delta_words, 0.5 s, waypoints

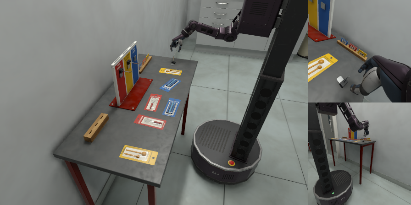R 145 588 1331, -9 97 -25, -98 -4 20, 23, tips 13 15 105, 13 64 105, 5 36 62, -8 33 56, -18 33 50. Base. Camera 1459, -1 62 78, 100 1 0

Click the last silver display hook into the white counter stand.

R right 4 down 31 away 6 tipnear 17 cw 18 tipleft 5 open 1t500500500i500499500m500500500r500500500l500500500 B500500500
